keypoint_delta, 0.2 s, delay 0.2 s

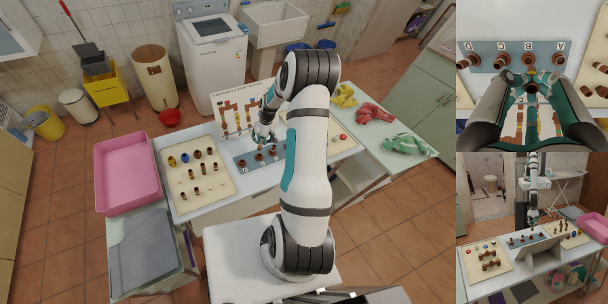R 172 802 623, 0 100 -1, -85 0 53, 19, tips 0 -17 147, 16 -5 147, 10 14 147, -11 14 147, -17 -6 146. Base. Camera 978, 0 82 57, 100 0 0

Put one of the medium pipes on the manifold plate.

R514534504488501509513501494t500516491i478506486m487481486r513482487l519507488 B500500500
